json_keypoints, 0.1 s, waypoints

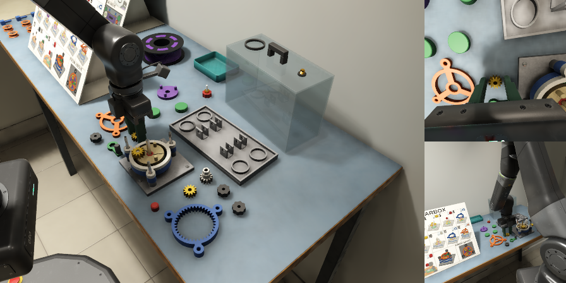R 420 111 15, 0 0 -100, 36 -93 0, 35. Base. Camera 407 -542 567, 22 70 -68, 95 -31 -1
{"arm": {"points": [420.8, 111.0, 134.8, 410.5, 136.7, 14.8, 430.3, 85.0, 14.8]}, "base": [0.0, 0.0, 0.000]}

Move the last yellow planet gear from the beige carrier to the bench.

{"arm": {"points": [420.6, 111.1, 154.8, 410.3, 136.6, 34.7, 430.5, 85.1, 34.8]}, "base": [-0.5, 0.1, 0.000]}
